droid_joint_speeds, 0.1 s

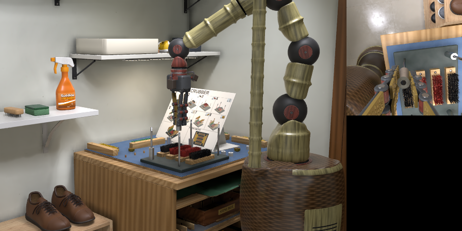R joints -59 -10 26 108 1 56 -50, 250 368 216, -1 0 -100, 95 31 -1, 19. Torso joints 198. Base. Camera -1406 1107 541, 91 -39 -17, -40 -92 1

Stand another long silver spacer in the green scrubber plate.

[0.01, 0.02, 0.05, 0.03, 0.00, -0.09, -0.01, 0.91, 0.000, 0.000, 0.000, 0.00]
